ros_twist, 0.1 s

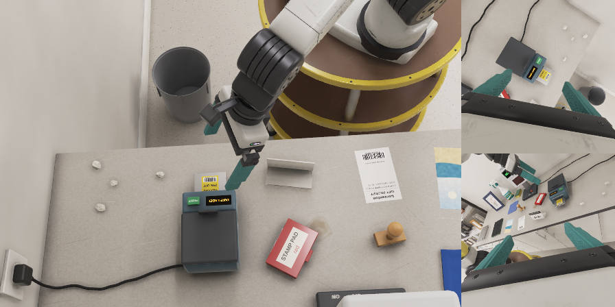R 476 -207 330, 22 81 -55, 76 -49 -42, 110. L 682 134 247, 33 -16 -93, -46 -89 0, 110. Camera 931 465 1116, -27 -33 -90, -68 73 -6

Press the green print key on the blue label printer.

right_twist: {linear: {x: 0.000, y: 0.000, z: 0.000}, angular: {x: 0.00, y: 0.00, z: 0.00}}
right_gripper: {position: 0.110}
left_twist: {linear: {x: -0.001, y: -0.013, z: -0.007}, angular: {x: 0.00, y: 0.00, z: 0.00}}
left_gripper: {position: 0.110}
